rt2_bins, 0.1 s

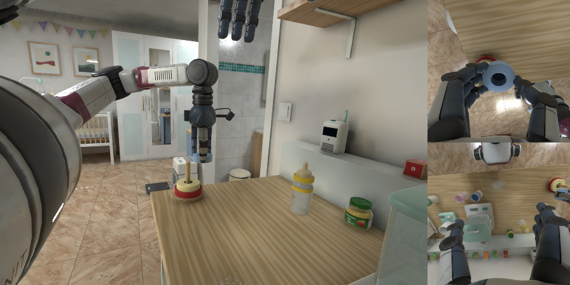R 461 -3 430, 0 0 -100, 0 100 0, 126, tips 0 -75 145, 23 74 147, 0 74 147, -23 74 147. L 497 330 157, 1 -1 -100, -26 -96 0, 50, tips 0 34 144, 23 -26 146, 0 -34 146, -23 -25 145. Camera 302 -240 324, 37 91 -21, 93 -37 3

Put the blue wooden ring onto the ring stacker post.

0 128 128 128 128 128 128 0 128 128 128 128 128 128 128 128 128 128 128 128 122 138 130 128 128 128 183 128 128 128 128 128 128 128 128 128 128 128 128
